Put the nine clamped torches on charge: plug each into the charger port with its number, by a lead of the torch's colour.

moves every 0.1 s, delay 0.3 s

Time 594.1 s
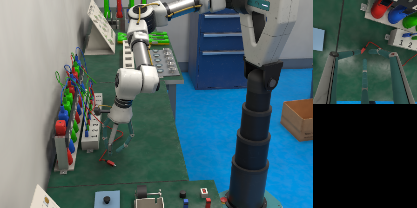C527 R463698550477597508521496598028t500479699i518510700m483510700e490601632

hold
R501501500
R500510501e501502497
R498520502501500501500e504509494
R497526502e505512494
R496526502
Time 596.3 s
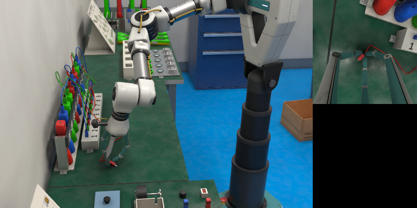C527 R460710551477597509521496598007t500485699i503504700m492505699e492606629

Rm528483485
hold
Rt500511496i486494493m516488492
Rt500509498i490495495m513489494
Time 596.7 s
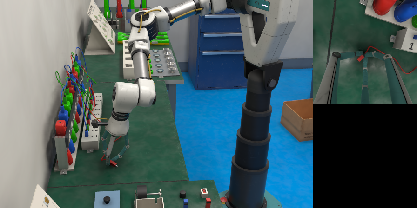C527 R460710551477597509521496598000t500493696i497497696m498504697e492606629

Rt500498503i502503504m498497502
hold
Rt500503501i502502503m500495501
Rt500506500m503494500
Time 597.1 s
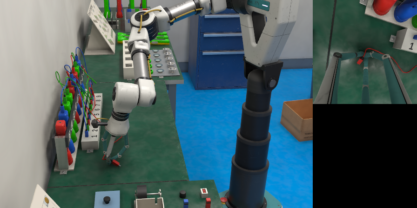C527 R460710551477597509521496598002t500490699i497497697m497506698e492606629

Rt500504499i510506501m499497499
Rt500498499i514509501m494499499
Rt500491499i518511501m489502499
Rt500488500i514508501m489504500
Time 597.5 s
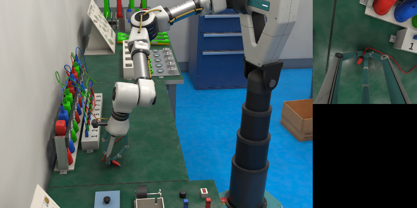C527 R460710551477597509521496598002t500490701i498499698m495507701e492606629

hold
Rm497502500
hold
R502494500
